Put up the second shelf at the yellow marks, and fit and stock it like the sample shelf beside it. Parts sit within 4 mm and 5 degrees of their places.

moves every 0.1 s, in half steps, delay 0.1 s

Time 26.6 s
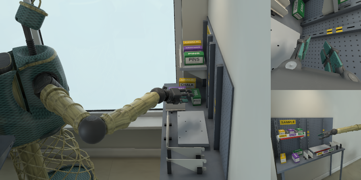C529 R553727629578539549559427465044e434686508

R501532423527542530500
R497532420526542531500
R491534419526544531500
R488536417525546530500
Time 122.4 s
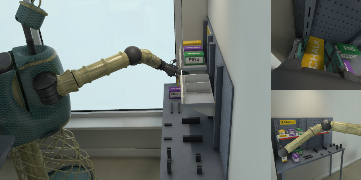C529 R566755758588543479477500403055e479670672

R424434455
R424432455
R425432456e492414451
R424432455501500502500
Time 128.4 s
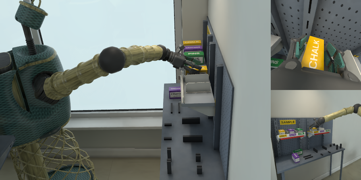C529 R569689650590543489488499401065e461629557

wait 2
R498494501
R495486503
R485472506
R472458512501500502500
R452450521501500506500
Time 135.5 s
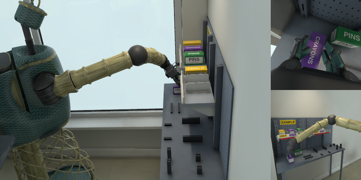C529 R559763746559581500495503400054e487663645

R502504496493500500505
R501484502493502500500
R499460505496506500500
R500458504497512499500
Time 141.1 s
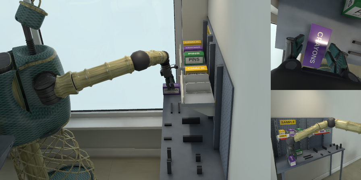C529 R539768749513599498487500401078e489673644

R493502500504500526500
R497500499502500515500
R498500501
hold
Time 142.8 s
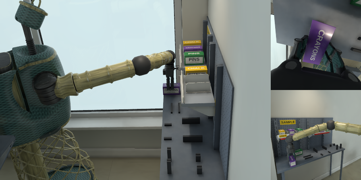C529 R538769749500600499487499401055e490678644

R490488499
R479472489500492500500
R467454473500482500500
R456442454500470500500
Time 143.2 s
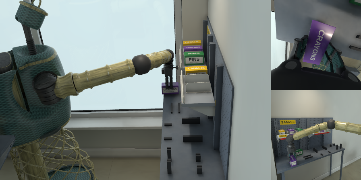C529 R534764746500600499493499400055e490673639

R450438436500458500500
R455432424500448500500
R464430419499446503500
R477426418499444503500
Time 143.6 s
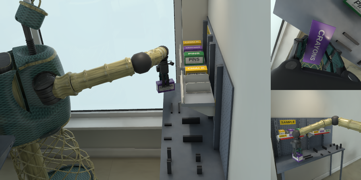C529 R525750731501600500528499404055e490663619

R489424418499444503500e491474407
R495420417498442501500e489478411
R497420418498442501500
R499420417498442501500
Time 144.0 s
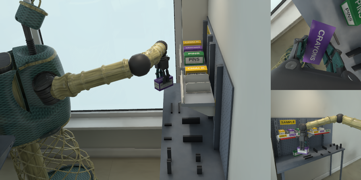C529 R524734713501600500565499424055e488657599

R499420417498444501500
R497420418498444501500
R497420418498442501500
R497420418498442501500
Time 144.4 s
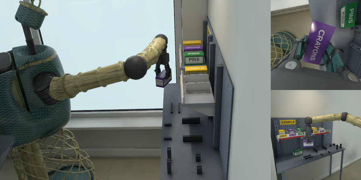C529 R523717695501600500591499458055e483653582

R497420418499442503500
R499420417499442503500e472496430
R499420417498442501500e471498431
R502422417500444500500e471500436
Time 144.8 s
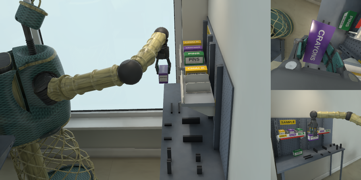C529 R523701677501600500600499499055e476651566

R506422417500446500500
R517428415498448501500
R529430415498448501500
R538432415498450501500
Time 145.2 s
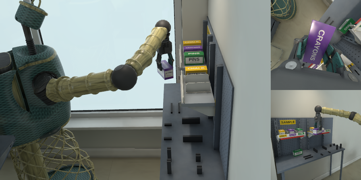C529 R527686659501600501593499538055e470651554

R540434415497452499500
R540434415499452498500
R540434415500450500500e476480475
R542440419498452501500e471458482
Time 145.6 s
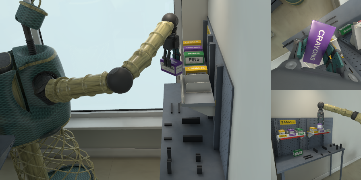C529 R535672641501600501573499568055e466649548

R547452426497452499500e479464492
R558478442499450498500e488470503
R571512460500450500500e505486516
R582534474499450498500
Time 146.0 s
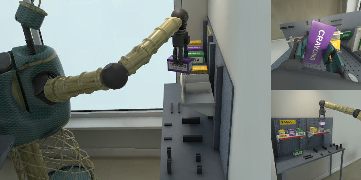C529 R548668628500600501544499590055e463643548

R586548481499450498500
R576552487499456498500
R557554490499468498500
R535554496499482498500
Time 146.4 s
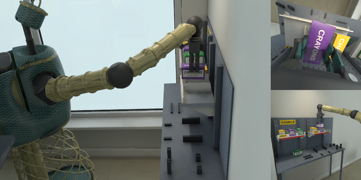C529 R563679624500600501514499599055e469647554

R518554499499492498500
R505544501
R501528502
R498512501
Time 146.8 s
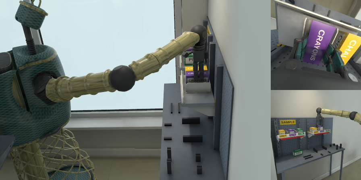C529 R566689624501600500511499599055e470651553

R498504501
hold
hold
hold
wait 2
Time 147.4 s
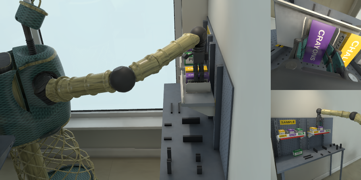C529 R566690624501600501511499599055e470651553

hold
hold
hold
R498496504
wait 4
R499500503
R500504504501498502500
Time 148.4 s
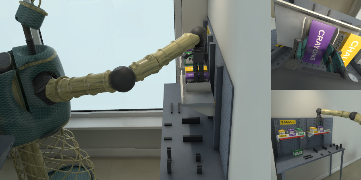C529 R566690624501600501511499599055e470651553

R500508504
R499508503
R498506501
R497506502
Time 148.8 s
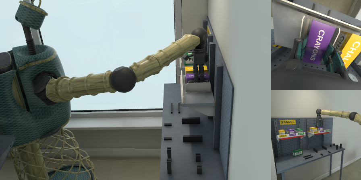C529 R567692625500600501510499599055e470652553

R497506502
R498504501
R498498501
hold
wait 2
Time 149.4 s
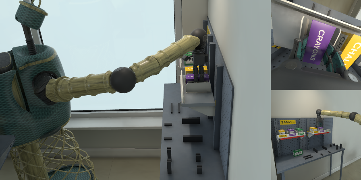C529 R566693625500600501510499599055e470652553

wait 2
R498494501
R500492500
hold
R502496499
R502500499
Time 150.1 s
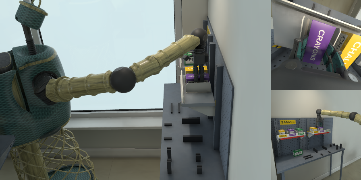C529 R567692624500600501510499599055e470652553

R500502500
hold
hold
R499500503500500500509
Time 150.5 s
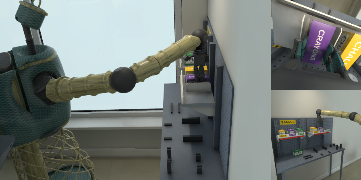C529 R567693624500600501510499599055e470652553

hold
hold
R498498501
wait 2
R498496501
R495488503
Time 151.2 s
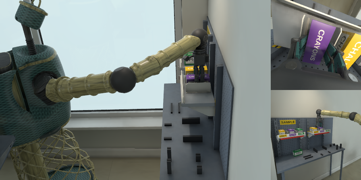C529 R567693624500600501510499599065e470652553

R489478502
R475462505502506499500
R460450507505514497500
R440444513510528494500
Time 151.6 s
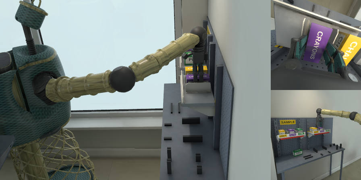C529 R564687625500600502513498599065e468650551

R423444516516540492500
R411444518520548490500
R406446519523552491500
R405448520523554491500
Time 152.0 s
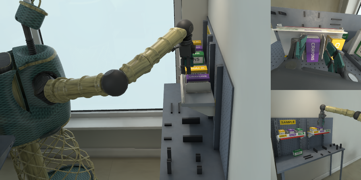C529 R547675628510599512542484590065e457650537

R408452522523554491500
R420466529523554491500
R439488539523552491500
R468524556520550490500
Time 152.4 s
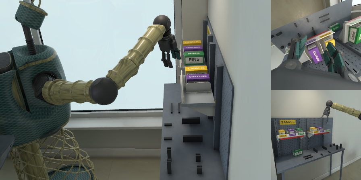C529 R529667633525594522571467562065e449652527

R492556568520550490500
R502572578521550492500e521510515
R505576579520548490500
R507576578520548490500
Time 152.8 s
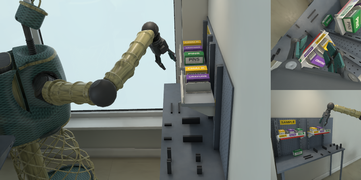C529 R527679647540589523585455527065e452653530

R508576579522550489500
R508578579522550489500
R508580579519548489500
R508578579519548489500
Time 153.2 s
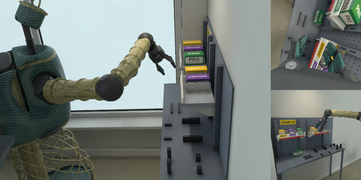C529 R529695664554582518584447487065e461650541

R507578578519550489500e559498588
R507576578521550488500
R507578578521550488500
R507578578519550489500
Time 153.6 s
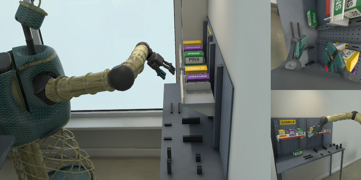C529 R530712680566575507568446451065e474650562

R507578578520550490500
R507578578520550490500
R507576578519550489500e549542629
R506576576519550489500
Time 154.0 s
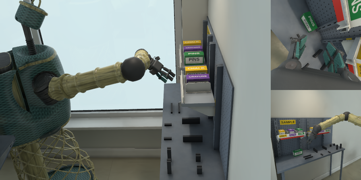C529 R532728697571570492540451422065e485656589

R506578576521550488500
R506576576521548488500
R504576577519548489500
R507574575519550489500
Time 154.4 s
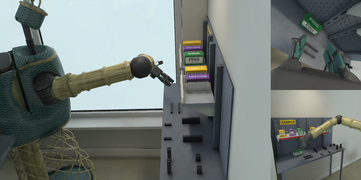C529 R533745713570567476505462408065e491668617

R514572571521550488500
R532560558521550488500
R553546543521550488500
R574534530522550489500
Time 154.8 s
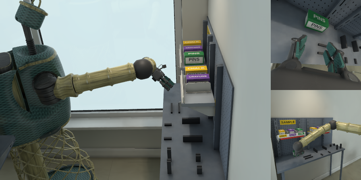C529 R539759727563566459466477409065e491683639

R585528521522550489500
R587524518521548488500
R582522516519544489500
R563516511515534491500
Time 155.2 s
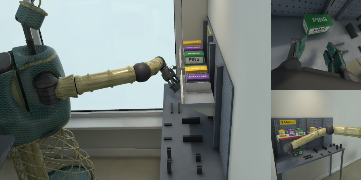C529 R556766732551569448433493426065e488694655

R541508506510520494500
R520500502504508495500
hold
R502498499
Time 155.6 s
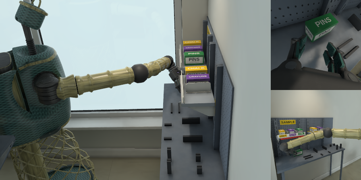C529 R563768734545570445423500436065e486697660

hold
hold
hold
hold
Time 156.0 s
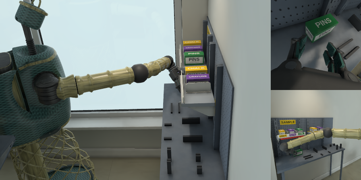C529 R563768733546570445424500436065e486697660

hold
hold
R502500499
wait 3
R505502497500500500540
R509506492500500500540
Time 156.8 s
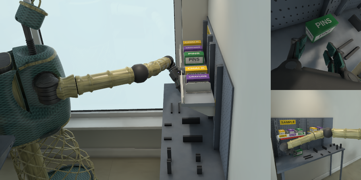C529 R564768733546570445424500436065e486697660

R514512485500502500540
R520514479500502500540
R525516476501500502540
R525518476501500502534
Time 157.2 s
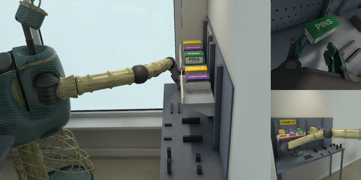C529 R567771730545570445423500436085e486699658

R523516477
R522514478
R520508479
R517504478
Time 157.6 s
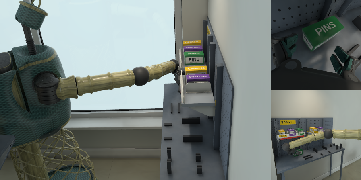C529 R573774725545571445423499436108e487701657

R515500479
R514500480
R514500480
R513500483
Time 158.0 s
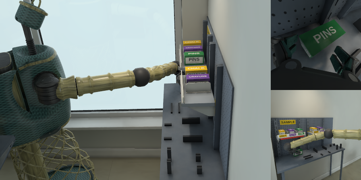C529 R576775720545571445423500436108e488701654

R509498488
R505498492
hold
R502500499
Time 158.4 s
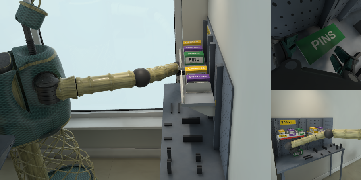C529 R578775718545571445423500436108e488701652

hold
hold
R495498499
R489498497
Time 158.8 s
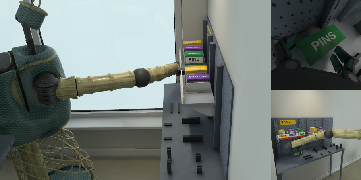C529 R578775718545571445423500436108e488701652

R484500493
R479500492
R470500488e509502469
R461498486e510498462
